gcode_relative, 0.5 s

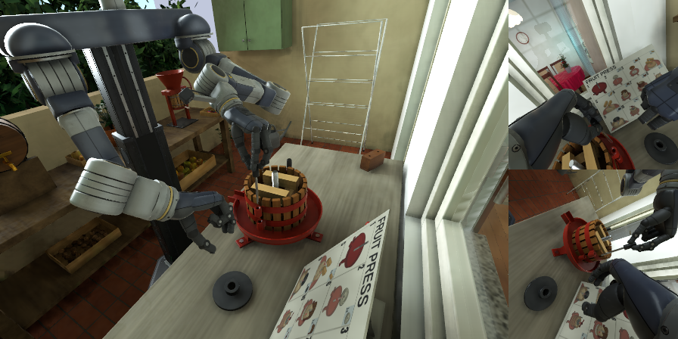R 534 -145 192, 41 12 -91, -21 98 4, 39, tips 15 20 124, 24 74 125, 7 74 125, -10 40 66, -21 39 59. L 510 2 287, 29 -22 -93, -96 -10 -28, 5, tips 15 -35 124, 24 -52 125, 6 -59 125, -10 -43 56, -22 -41 51. Base. Camera 841 -332 563, -60 60 -53, 74 66 -8

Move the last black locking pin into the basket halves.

T1 G91 G1 X0.0 Y0.0 Z0.0 A0.0 B0.0 C0.0 S39.4
T2 G91 G1 X-2.9 Y-0.4 Z-23.9 A3.7 B3.0 C0.0 S0.0
